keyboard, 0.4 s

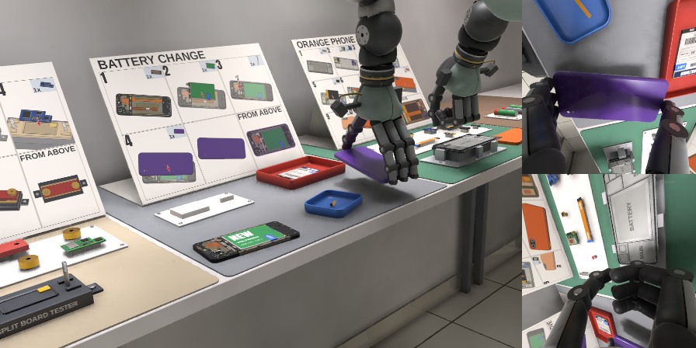R 369 226 1148, -20 87 46, 46 50 -74, 0, tips 0 0 145, 23 11 108, 0 11 108, -23 11 108. L 195 262 974, -1 99 13, -44 -12 89, 126, tips 0 86 139, 23 -83 142, 0 -83 142, -23 -83 142. Camera 318, -2 27 96, 100 6 0

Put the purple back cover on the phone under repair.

R> s1 L> a43 r42 s52 i18 e19 j7
